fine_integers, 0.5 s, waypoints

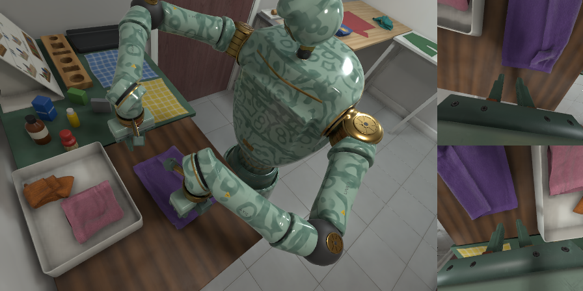R 543 -153 118, -5 -2 -100, 100 -3 -5, 26. L 526 111 124, 0 -2 -100, -100 1 0, 26. Base. Camera 714 263 716, -51 -37 -78, -76 62 21
54329,-15328,11800,-22346,-21760,790,2608,52606,11059,12362,22054,-22248,196,2572,0,0,0

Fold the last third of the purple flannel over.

47828,-12630,4919,-21968,-21407,1553,2608,46295,8264,5263,21663,-21814,-762,2572,0,-10,0
